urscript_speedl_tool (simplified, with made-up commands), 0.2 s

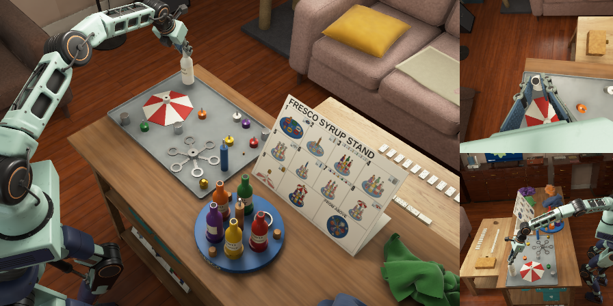R -173 1001 1356, 22 86 45, 90 0 -45, 20. Base. Camera 1184, -1 76 65, 100 1 0

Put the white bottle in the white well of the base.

speedl(in_tool([-0.013, 0.042, -0.208, 0.00, 0.00, 0.00]), a=5)
rq_move(255)
set_base([0.000, 0.000, 0.00])
